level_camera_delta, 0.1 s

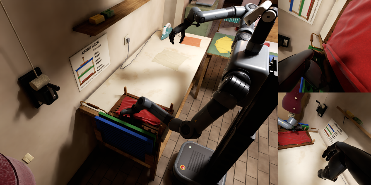R 282 624 1206, 0 100 0, -99 0 -12, 40, tips 17 19 124, 26 75 125, 6 75 125, -15 75 121. L -96 1006 755, -20 90 -38, 93 5 -37, 59, tips 16 3 124, 28 -100 125, 6 -45 63, -13 -42 57. Base. Camera 1885, 0 69 73, 100 0 0

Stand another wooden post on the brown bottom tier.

R500500500500500500501t500500500i500500500r500500500 L501496502500500500485t503485502i499515503m500500500r500499500 B500500500
